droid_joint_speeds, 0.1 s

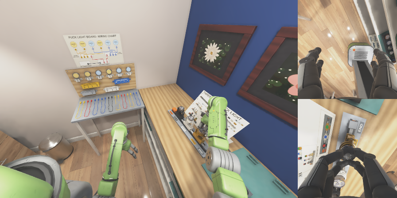R joints 8 32 35 45 124 143 -24, 633 -277 166, 1 -1 -100, -76 65 -1, 0, tips 18 -4 145, 18 5 145, -18 7 145, -18 -2 145. L joints 8 -26 49 94 67 -156 148, 391 244 78, 0 0 -100, 0 -100 0, 126, tips 18 74 147, 18 -74 147, -18 -74 147, -18 74 147. Torso joints 775. Base. Camera 117 19 795, 77 17 -62, 22 -98 0

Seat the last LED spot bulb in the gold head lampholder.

[0.00, 0.00, 0.04, -0.02, -0.04, 0.05, -0.03, 1.00, 0.000, 0.000, 0.000, 0.000, 0.000, 0.000, 0.000, 0.000, 0.000, 0.000, 0.000, 0.000, 0.00, 0.00, 0.00, 0.01, 0.00, 0.00, 0.00, 0.00, 0.000, 0.000, 0.000, 0.000, 0.000, 0.000, 0.000, 0.000, 0.000, 0.000, 0.000, 0.000, 0.001, 0.000, 0.000, 0.00]
